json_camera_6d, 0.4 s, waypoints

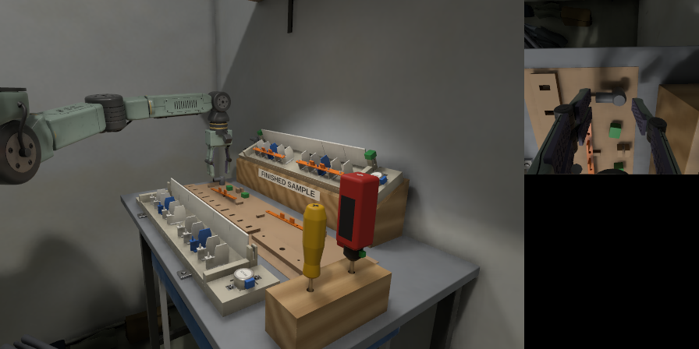R -157 -17 1143, -2 96 27, 85 -13 51, 53. Base. Camera 339, 1 -97 -26
{"arm": {"position": [-0.157, -0.017, 1.143], "rotation": [-0.529, -0.245, 0.813, 0.848, -0.127, 0.514], "gripper": 0.053}, "base": [0.000, 0.000, 0.000]}

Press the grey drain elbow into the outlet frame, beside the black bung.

{"arm": {"position": [-0.158, 0.005, 1.149], "rotation": [-0.536, -0.258, 0.804, 0.843, -0.121, 0.523], "gripper": 0.053}, "base": [0.000, 0.000, 0.000]}
